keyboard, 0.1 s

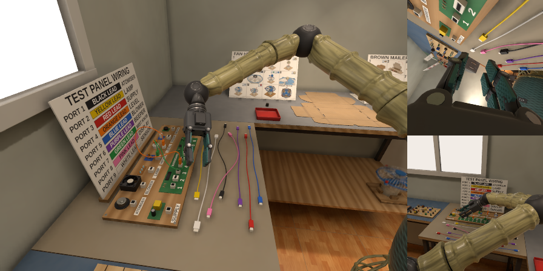R -14 367 482, 4 58 -81, 97 18 18, 38. Camera 462, 0 51 86, 100 0 0

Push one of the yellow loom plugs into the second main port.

> d1 f8 s9 k3 e3 l3
